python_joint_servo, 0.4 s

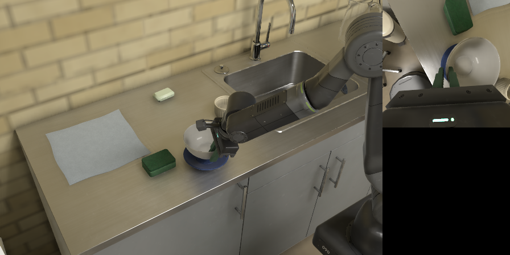R joints 49 29 100 -12 31 158, 322 -432 989, 15 -33 -93, -31 -91 27, 12. Torso joints 474. Camera 846 290 1833, -41 -66 -64, -85 53 -1
arm.servo_j([0.850, 0.508, 1.751, -0.208, 0.542, 2.749])
arm.gripper.move(0.012)
torso.move(0.474)

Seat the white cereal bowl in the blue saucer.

arm.servo_j([0.853, 0.545, 1.778, -0.236, 0.467, 2.769])
arm.gripper.move(0.000)
